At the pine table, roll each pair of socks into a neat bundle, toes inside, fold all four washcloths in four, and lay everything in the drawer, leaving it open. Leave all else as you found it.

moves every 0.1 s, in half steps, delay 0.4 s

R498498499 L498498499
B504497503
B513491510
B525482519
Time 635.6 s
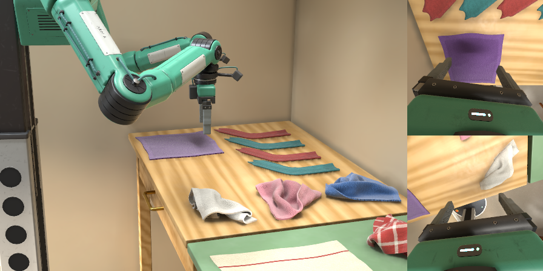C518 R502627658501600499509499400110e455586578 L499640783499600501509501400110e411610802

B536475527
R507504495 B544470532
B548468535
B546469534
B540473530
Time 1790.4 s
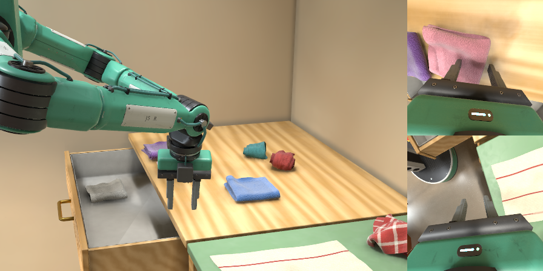C518 R489639548496599517600503508040e427560476 L483678708497598521515521403064e411599749

L499504502
hold
hold
L498504504500498500496
L496504507
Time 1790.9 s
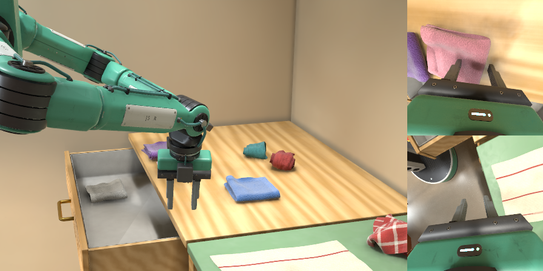C518 R489639548496599517600503508040e427560476 L482679708497598521515521403064e411600748

L496502507500500500495
L497502510
L497500510500500500495
L496502512
L495502509500500500494
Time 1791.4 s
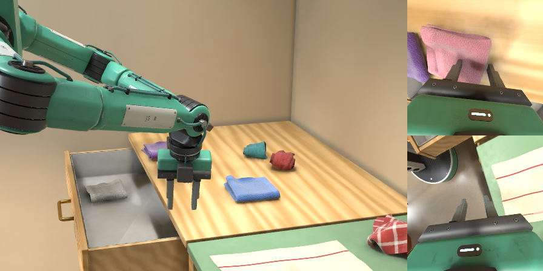C518 R489639548496599517600503508040e427560476 L482680709497598520515521403055e410600749

L495502509
L496502507498500499494
L497502510
L496502507500500500494
L496504507
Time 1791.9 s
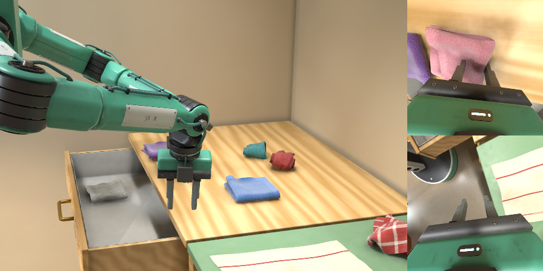C518 R489639548496599517600503508040e427560476 L482680711497598521515521403044e410600749

L496504507500500500494
L495502509
L496502507498500499495
L495504509
L495504509500500500494
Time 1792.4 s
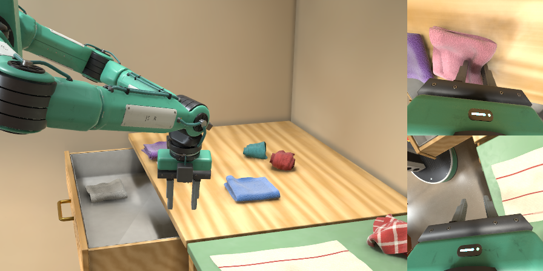C518 R489639548496599517600503508040e427560476 L482679712497598521515521403027e409599750

L495502509
L496504507499500502494
L497504505
L496504503498500499494
hold
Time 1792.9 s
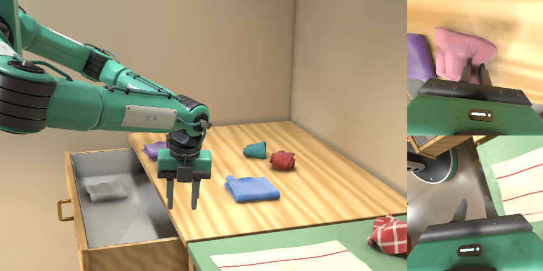C518 R489639548496599517600503508040e427560476 L482679714497598521515521403019e408599751

L496504503
hold
L496504503500500500495
L496504503500500500504
hold
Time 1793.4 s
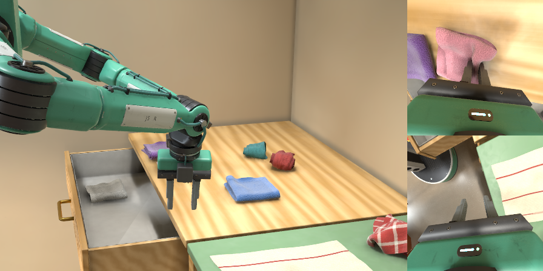C518 R489639548496599517600503508040e427560476 L482679714497598521515521403015e408599751

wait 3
L496490503
L497478505497498501500
L497470505497498501504
L496468503
L497466501498498499500
L496468503
L497468505497500501500
L498468504496500500500
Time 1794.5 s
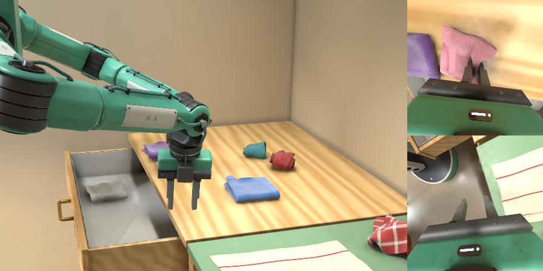C518 R489639548496599517600503508040e427560476 L481674715497598520516520403014e407597753

L498468504
L497470505498498499500
L496480503
hold
hold
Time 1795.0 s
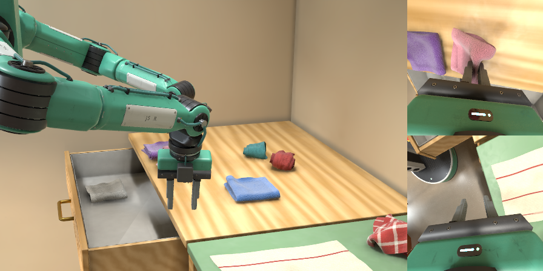C518 R489639548496599517600503508040e427560476 L481667715497598517517518403014e406595756

L499500502
L499498502
L495468504500498500500
L492426507e502466517
L489412508500496500500
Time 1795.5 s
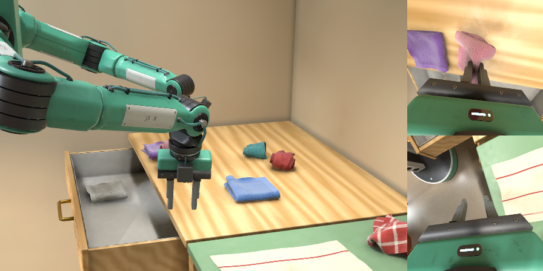C518 R489639548496599517600503508040e427560476 L481663716497599517518517403014e406593757

L486428509500494500500
L478456504502496501500
L468482501502496501500
L448496495504496502500
L429500489
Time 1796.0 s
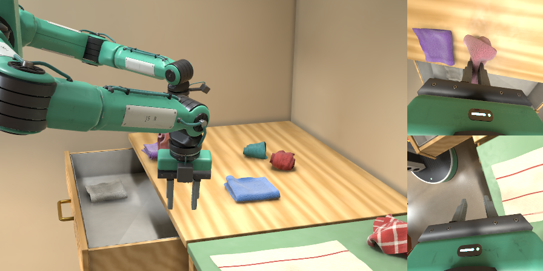C518 R489639548496599517600503508040e427561476 L480648717497599517520517404013e405586761

L413498485504496502500
L404498485504496502500e461502522
L402498484504496502500e461498522
L404500485504496502504e462500521
L413502490506498501500e469504515
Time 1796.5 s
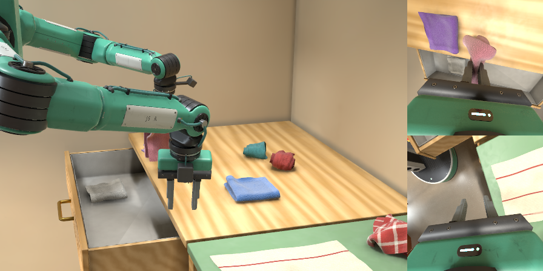C518 R489639548496599517600503508040e427561476 L467645715495598519522520405013e400586764

L423502495508498502500e476504510
L430516504512498504500
L432534514518498505500
L435552524521498507500
L441562530521498507500
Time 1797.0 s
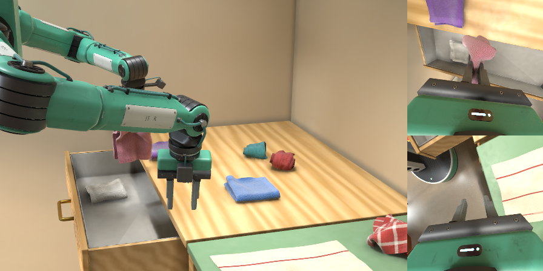C518 R489639548496599517600503508040e427561476 L441646711494597525525525406013e388587771

L452560531520500506500
L465554531519500503500
L475544530516500504500
L483536527514500503500
L489532526512500502500e503508495
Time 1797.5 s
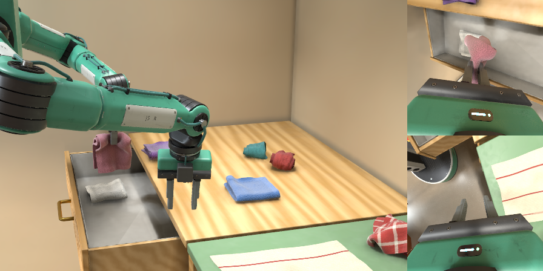C518 R489639548496599517600503508040e427561476 L426658716489591539524541412013e383591771

L489530526512500502500e505504496
L490528524512500504500
L491524522510500503500
L489520521510500503500
L491518520512500502500
